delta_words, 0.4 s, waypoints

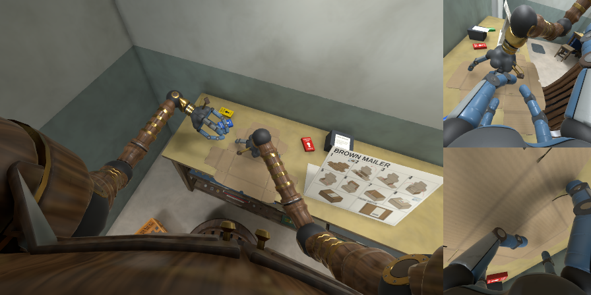R 207 907 498, 13 94 32, 36 -35 86, 73, tips 0 17 157, 126 -1 170, 0 109 179, -125 -1 170. L 12 719 484, 82 34 -45, -1 -79 -62, 195, tips 0 147 156, 15 0 179, 0 -80 179, -20 0 179. Base. Camera 916, 0 87 49, 100 0 0

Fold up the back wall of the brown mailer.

R left 4 up 24 near 2 tipaway 0 open 1t500500500i499500501m500500500r502502503 L right 0 tipaway 0t500500501i500500500m500500500r500500500 B500500500
